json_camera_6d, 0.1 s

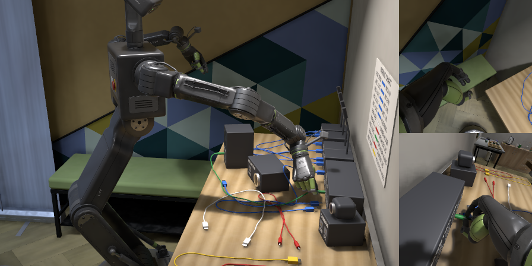R 411 212 1615, 41 89 19, -28 32 -91, 0, tips 17 38 106, 18 58 108, 7 44 64, -10 41 58, -22 41 53. L 20 -303 2256, 42 91 -4, -33 11 -94, 20, tips 15 -29 124, 23 -64 125, 6 -64 125, -10 -40 66, -21 -39 59. Base. Camera 794, 0 -94 -35
{"right": {"position": [0.411, 0.212, 1.615], "rotation": [0.872, -0.317, -0.374, -0.275, 0.315, -0.908], "gripper": 0.000, "thumb": [0.017, 0.038, 0.106], "index": [0.018, 0.058, 0.108], "middle": [0.007, 0.044, 0.064], "ring": [-0.010, 0.041, 0.058], "little": [-0.022, 0.041, 0.053]}, "left": {"position": [0.020, -0.303, 2.256], "rotation": [0.844, -0.408, -0.349, -0.333, 0.113, -0.936], "gripper": 0.020, "thumb": [0.015, -0.029, 0.124], "index": [0.023, -0.064, 0.125], "middle": [0.006, -0.064, 0.125], "ring": [-0.010, -0.040, 0.066], "little": [-0.021, -0.039, 0.059]}, "base": [0.000, 0.000, 0.000]}

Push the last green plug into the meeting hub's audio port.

{"right": {"position": [0.416, 0.210, 1.614], "rotation": [0.863, -0.306, -0.401, -0.308, 0.310, -0.900], "gripper": 0.000, "thumb": [0.019, 0.048, 0.101], "index": [0.020, 0.049, 0.103], "middle": [0.007, 0.045, 0.063], "ring": [-0.010, 0.042, 0.057], "little": [-0.021, 0.041, 0.052]}, "left": {"position": [0.020, -0.303, 2.256], "rotation": [0.844, -0.408, -0.349, -0.333, 0.113, -0.936], "gripper": 0.020, "thumb": [0.015, -0.029, 0.124], "index": [0.023, -0.065, 0.125], "middle": [0.006, -0.065, 0.125], "ring": [-0.010, -0.040, 0.067], "little": [-0.021, -0.039, 0.059]}, "base": [0.000, 0.000, 0.000]}
